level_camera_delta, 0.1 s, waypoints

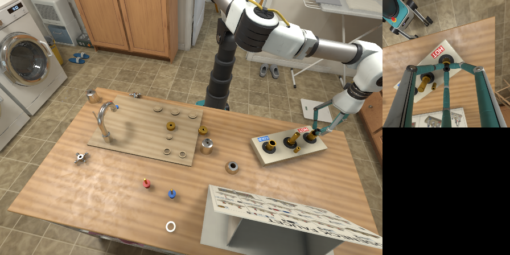R 547 602 444, -1 100 1, 57 1 -82, 15, tips 0 -13 199, 12 9 200, -12 8 199. Base. Camera 698, 4 81 59, 100 -5 0

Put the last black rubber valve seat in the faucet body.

R498514502497500499485t500507498i489492496m508496497 B500500500
